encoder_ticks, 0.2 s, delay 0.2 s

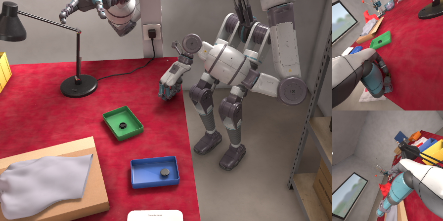R joints 60 34 -22 132 4 -68 125, 759 -148 417, 74 66 -10, 66 -75 -1, 119, tips 21 -14 152, 30 130 154, 6 130 154. L joints 50 34 -54 135 5 -98 61, 518 47 5, 1 0 -100, -100 0 -1, 5, tips 24 -39 134, 27 -74 136, 9 -55 82. Torso joints 415. Camera 1470 921 984, -56 -53 -63, -67 74 -3
2730,2438,1795,3552,2089,1269,3473,119,21,-14,152,30,130,154,6,130,154,2613,2434,1436,3582,2099,938,2743,5,24,-39,134,27,-74,136,9,-55,82,415

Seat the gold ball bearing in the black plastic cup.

2728,2438,1795,3551,2088,1271,3474,119,21,-14,152,30,130,154,6,130,155,2654,2420,1457,3582,2139,901,2733,1,24,-42,132,27,-71,134,9,-55,84,415
